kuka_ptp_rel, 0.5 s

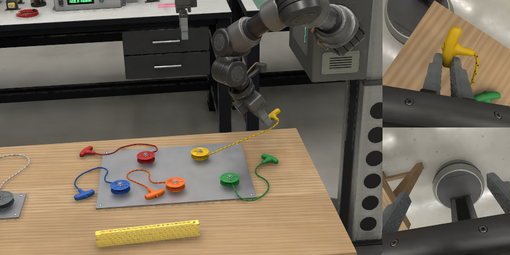R joints 142 -10 -132 82 -42 57 -172, 517 15 240, 0 0 -100, 0 -100 0, 110. L joints -41 132 22 123 -55 46 -12, 310 369 72, -52 -24 -82, -36 93 -4, 13. Torso joints 639. Camera 595 2001 853, -4 -90 -44, -100 6 -4

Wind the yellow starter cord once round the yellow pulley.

R: PTP_REL {A1 0.01, A2 -0.13, A3 -0.10, A4 -0.26, A5 -0.01, A6 0.22, A7 -0.09}
L: PTP_REL {A1 -7.20, A2 4.38, A3 14.78, A4 -4.41, A5 10.99, A6 -6.49, A7 33.68}
L: GRIP(0.0)
